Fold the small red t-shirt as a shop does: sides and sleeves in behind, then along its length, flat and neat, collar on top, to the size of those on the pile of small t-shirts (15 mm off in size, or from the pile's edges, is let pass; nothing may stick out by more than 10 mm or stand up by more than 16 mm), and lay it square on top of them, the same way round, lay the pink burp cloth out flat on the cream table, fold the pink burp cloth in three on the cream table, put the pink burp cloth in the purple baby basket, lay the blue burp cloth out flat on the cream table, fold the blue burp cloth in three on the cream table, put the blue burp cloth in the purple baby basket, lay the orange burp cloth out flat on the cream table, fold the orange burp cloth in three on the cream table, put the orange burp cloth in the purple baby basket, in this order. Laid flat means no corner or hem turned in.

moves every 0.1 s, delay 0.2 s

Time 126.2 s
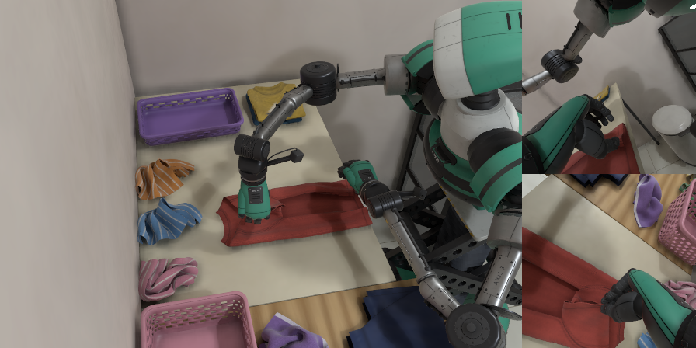C544 R501737461495587550510550414000t514537626i521550625m504548626r488547622l472549610e539687531 L565738489490588547518548414030t515476624i521431625m504431626r488432622l473429609e601713366

R499493502 L500495499494500499500
R500493502500499500500e499494502 L500495500495500499500
R500494502500499500500 L500496500496500500500
L500498500497500500500
R500498501
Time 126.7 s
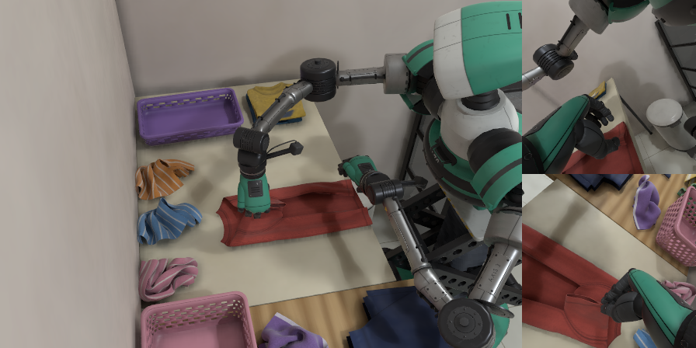C544 R501733463494587550512550414000t514537626i521550625m504548626r488547622l472549610e539685532 L565736488492592538519539410030t515476624i521431625m504431626r488430622l473428609e597711368

hold
hold
R500502498501500500500
R500505496
R501508495502501500500
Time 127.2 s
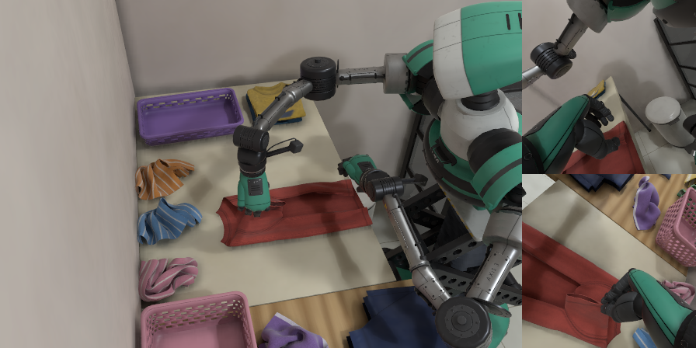C544 R501732463493587550512550414000t514537626i521550625m504548626r488547622l472549610e539684532 L565735488492593536519537409030t515476624i521431625m504431626r488430622l473428609e596711368

R501509495502501500500
R501509494502501500500
R501509494502501501500
R502510495503500501500
R501511496503500501500
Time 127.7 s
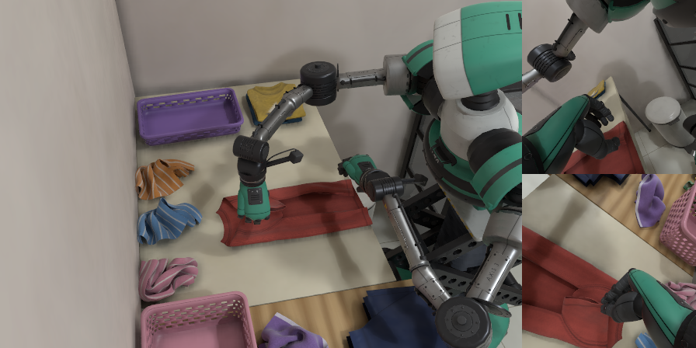C544 R501737460494585553511553416000t514537626i521550625m504548626r488547622l472549610e539686529 L565735488492593536519537409030t515476624i521431625m504431626r488430622l473428609e596711368

R501511496503501500500
R501510496503501500500
R501508497502501500500
R501506498502501501500
R500504499
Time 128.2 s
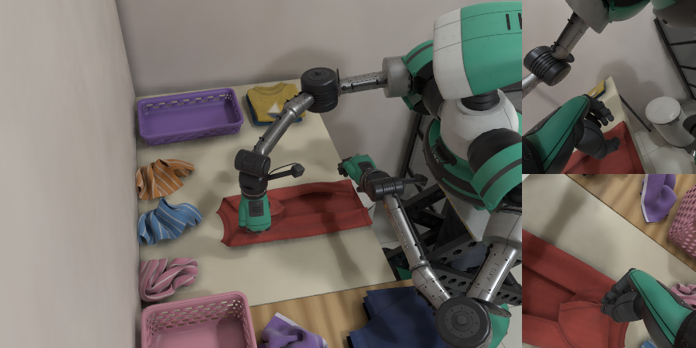C544 R501742458494582557509558419000t514537626i521550625m504548626r488547622l472549610e539687524 L565735488492593536519537409030t515476624i521431625m504431626r488430622l473428609e596711368

hold
hold
hold
R501497497t502518494i500493498m500496498r500502500l500501500
R502494495499500499500t501513496i500496498m500499498r500503500l500502500
R502493494t501501498i500506500m500508499r500507500l500507500
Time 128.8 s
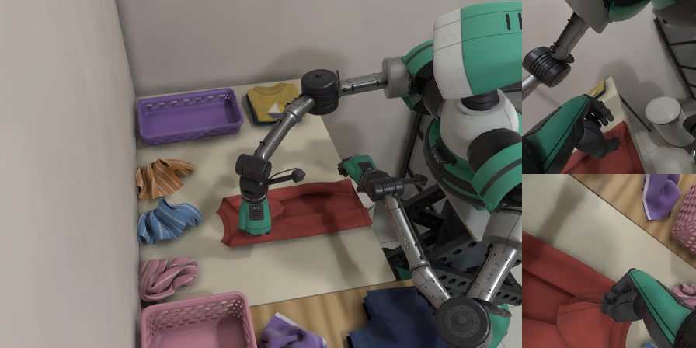C544 R501744458494581558508559419000t514537626i521550625m504548626r488547622l472549610e539688522 L565735488492593536519537409030t515476624i521431625m504431626r488430622l473428609e596711368

R501493495498500500500t500492499i499512499m500515499r500515500l499514500
R501493496497500500500t500484499i499517500m500515499r500519500l499516500
R500492498496500500500i500515500m500514500l501513500
R500491499496500500500t500493500i500507500m500507500l501508500
R501491500497500500500i500501500
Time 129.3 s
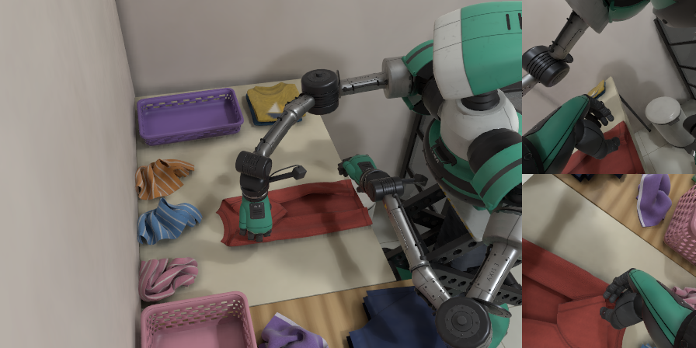C544 R502740455495583555509556417021t515529624i521565626m504564625r488565622l471565610e539687521 L565735488492593536519537409030t515476624i521431625m504431626r488430622l473428609e596711368

R501490500497500500500i500499500
R501489501496500499500
R501483509494502499500e499493519
R501476517492504500500
R501472523490506500500
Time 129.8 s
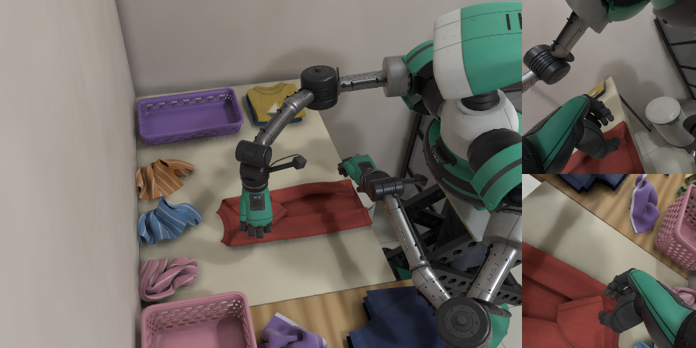C544 R503735455495587549509550414029t515525624i521569625m504569625r488569622l472570610e539686525 L565735488492593536519537409030t515476624i521431625m504431626r488430622l473428609e596711368

R502473526490506500500
R502474529489506500500
R503477531489507500500
R505485535490508500500
R506491539491509500500
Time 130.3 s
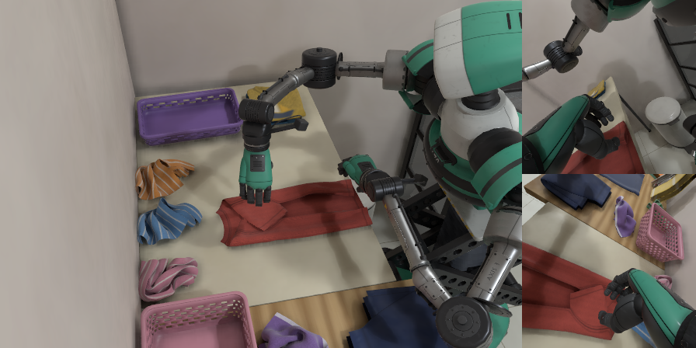C544 R503722467499595532500532405029t515525624i521569625m504569625r488569622l472570610e540684545 L565735488492593537519537409030t515476624i521431625m504431626r488430622l473428609e596711368

R507494542492509501500e523501549
R508495543493510501500
R509496544494510501500
R510497545494510502500
R511498544494509502500
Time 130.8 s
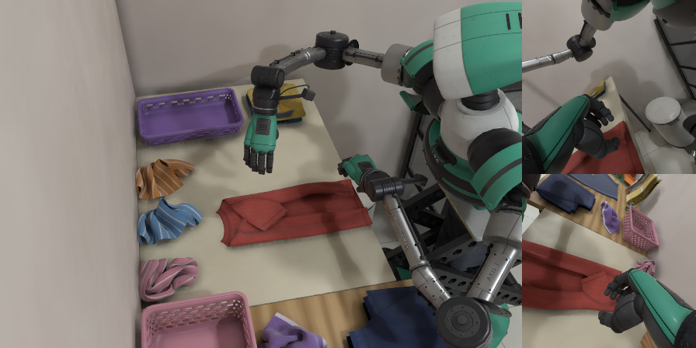C544 R507718488502599516483516403029t515525624i521569625m504569625r488569622l472570610e551685570 L565735488492593536519537409030t515476624i521431625m504431626r488430622l473428609e596711368

R511498542494509501500
R510498540495508500500
R509499538496507501500
R509499536496506501500
R509499532496506501500
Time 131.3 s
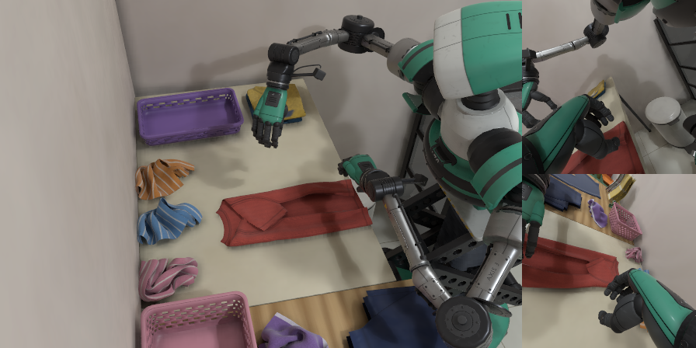C544 R512717510501600505467505406029t515525624i521569625m504569625r488569622l472570610e571684591 L565735488492593536519537409030t515476624i521431625m504431626r488430622l473428609e596711368

R506499520
hold
hold
hold
R509503494502498499500
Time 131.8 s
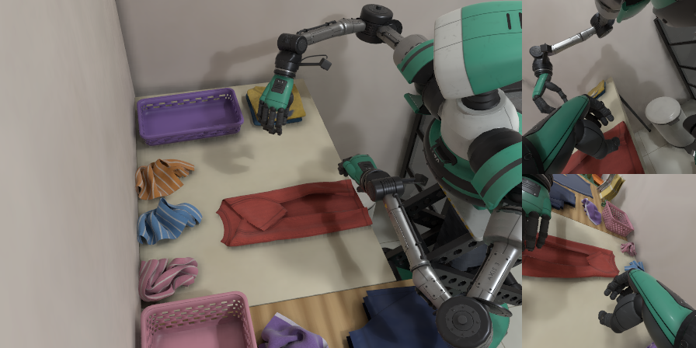C544 R515717521500600500461500408029t515525624i521569625m504569625r488569622l472570610e585679598 L565735488492593536519537409030t515476624i521431625m504431626r488430622l473428609e596711368

R518506489504496499500
R522508485505495498500
R522510483505494498500
R523513481506493498500
R524516480507493498500
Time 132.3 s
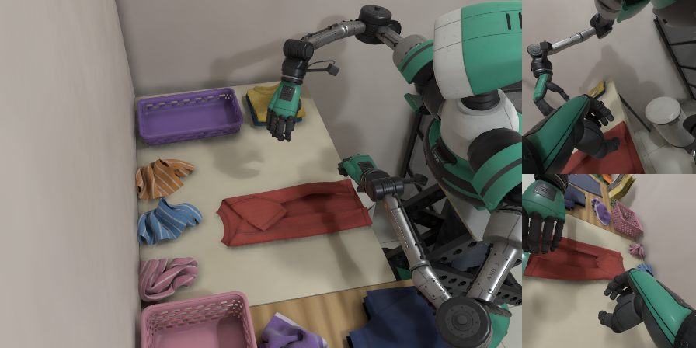C544 R522719516502600506466506406029t515525624i521569625m504569625r488569622l472570610e584680598 L565735488492593536519537409030t515476624i521431625m504431626r488430622l473428609e596711368

R524518480507492498500
R522520479507492498500
R520521479507492497500e479508488
R517521480506493498500
R514520482504495499500
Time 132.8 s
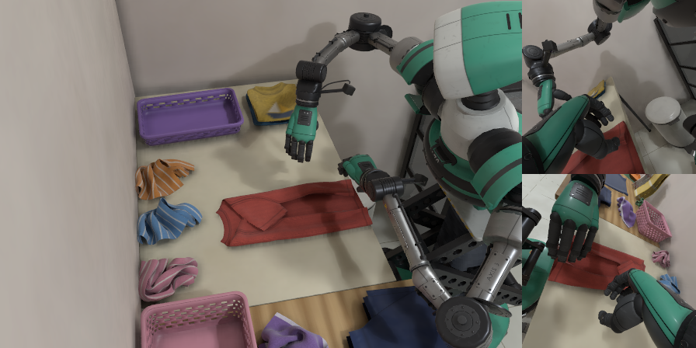C544 R534729506503598519480519404029t515525624i521569625m504569625r488569622l472570610e577684595 L565735488492593536519537409030t515476624i521431625m504431626r488430622l473428609e596711368

R512520484
R509520486
R507519488
R505513493
R502507497
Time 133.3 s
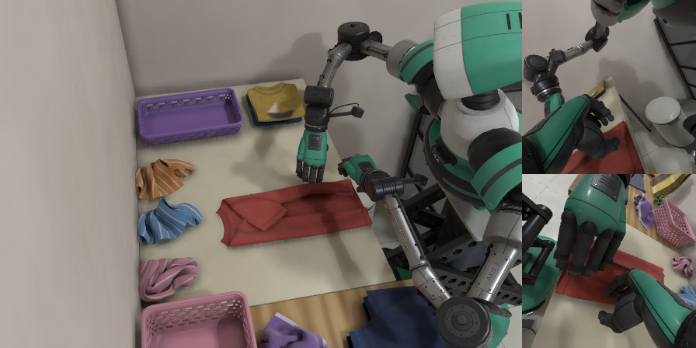C544 R541740498504597524487524404029t515525624i521569625m504569625r488569622l472570610e570689589 L565735488492593536519537409030t515476624i521431625m504431626r488430622l473428609e596711368

R500504499
R500504498
R501505498
R501505499
R500505499
